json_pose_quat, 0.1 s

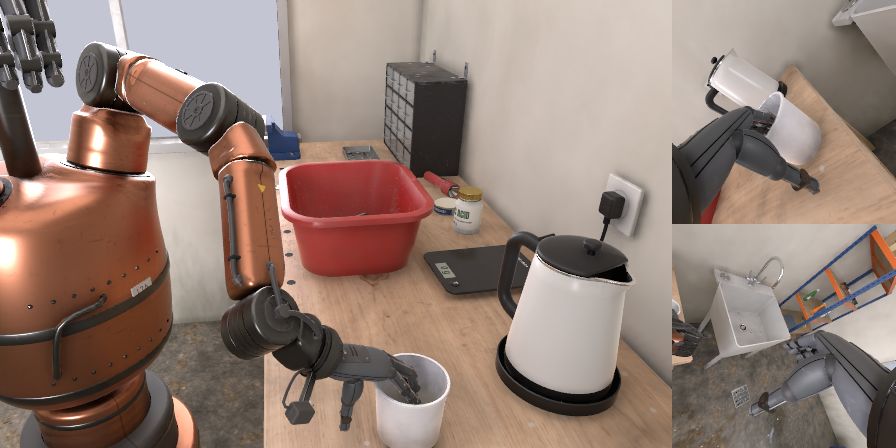R 477 -144 506, 0 0 -100, 97 -24 0, 81, tips 13 -10 103, 18 89 104, 3 90 105, -11 90 102. L 653 102 56, 12 18 -98, -58 -78 -21, 81, tips 13 10 103, 18 -88 105, 4 -89 105, -10 -90 102. Camera 915 -321 563, -56 71 -43, 79 62 -1
{"right": {"position": [0.477, -0.144, 0.506], "rotation": [0.000, -0.788, -0.615, -0.002], "gripper": 0.081, "thumb": [0.013, -0.010, 0.103], "index": [0.018, 0.089, 0.104], "middle": [0.003, 0.090, 0.105], "ring": [-0.011, 0.090, 0.102]}, "left": {"position": [0.653, 0.102, 0.056], "rotation": [0.104, -0.944, 0.311, -0.030], "gripper": 0.081, "thumb": [0.013, 0.010, 0.103], "index": [0.018, -0.088, 0.105], "middle": [0.004, -0.089, 0.105], "ring": [-0.010, -0.090, 0.102]}}

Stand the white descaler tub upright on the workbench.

{"left": {"position": [0.651, 0.100, 0.075], "thumb": [0.013, 0.011, 0.104], "index": [0.018, -0.090, 0.104]}}
